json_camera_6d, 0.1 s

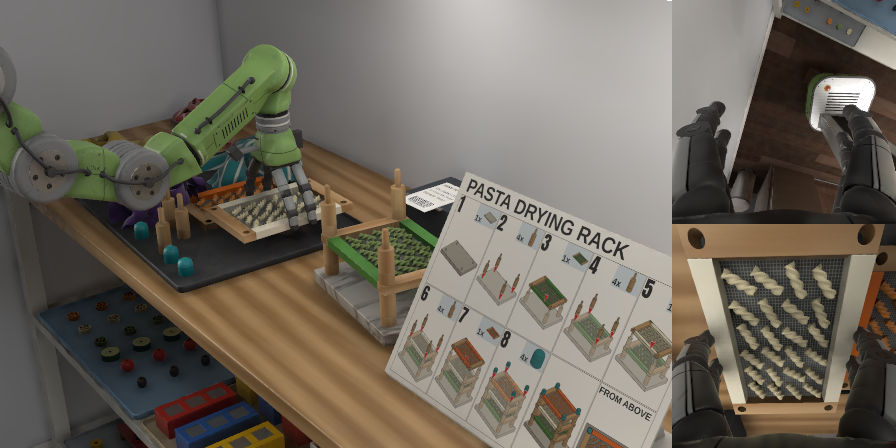R -100 -30 1907, 5 91 41, -54 -32 78, 126, tips 18 -80 142, 18 80 143, -18 80 142, -18 -81 142. L -907 -61 2052, 5 91 41, 81 20 -55, 126, tips 18 74 147, 18 -74 147, -18 -74 147, -18 74 147. Base. Camera 803, -5 -91 -41
{"right": {"position": [-0.100, -0.030, 1.907], "rotation": [-0.843, 0.262, -0.470, -0.535, -0.324, 0.780], "gripper": 0.126, "thumb": [0.018, -0.080, 0.142], "index": [0.018, 0.080, 0.143], "middle": [-0.018, 0.080, 0.142], "ring": [-0.018, -0.081, 0.142]}, "left": {"position": [-0.907, -0.061, 2.052], "rotation": [0.582, -0.357, 0.730, 0.811, 0.200, -0.549], "gripper": 0.126, "thumb": [0.018, 0.074, 0.147], "index": [0.018, -0.074, 0.147], "middle": [-0.018, -0.074, 0.147], "ring": [-0.018, 0.074, 0.147]}, "base": [0.000, 0.000, 0.000]}

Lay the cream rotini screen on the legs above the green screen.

{"right": {"position": [-0.103, -0.062, 1.893], "rotation": [-0.843, 0.259, -0.472, -0.536, -0.323, 0.780], "gripper": 0.126, "thumb": [0.018, -0.049, 0.150], "index": [0.018, 0.029, 0.151], "middle": [-0.018, 0.032, 0.151], "ring": [-0.018, -0.031, 0.150]}, "left": {"position": [-0.907, -0.060, 2.052], "rotation": [0.582, -0.358, 0.730, 0.811, 0.199, -0.550], "gripper": 0.126, "thumb": [0.018, 0.074, 0.147], "index": [0.018, -0.074, 0.147], "middle": [-0.018, -0.074, 0.147], "ring": [-0.018, 0.074, 0.147]}, "base": [0.000, 0.000, 0.000]}
